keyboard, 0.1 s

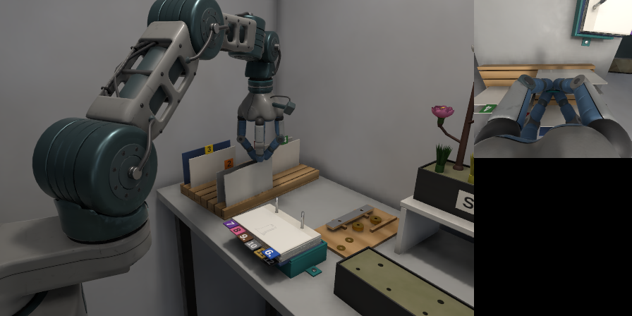R 52 331 871, 0 100 0, -100 0 10, 8, tips 0 -13 157, 14 0 158, 0 13 158, -13 0 158. Base. Camera 471, -1 37 93, 100 2 0

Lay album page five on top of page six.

> d3 r10 s2 i2 j2 x8 thumb 0 8 -5 index -11 0 -9 middle 0 -11 -9 ring 12 0 -9
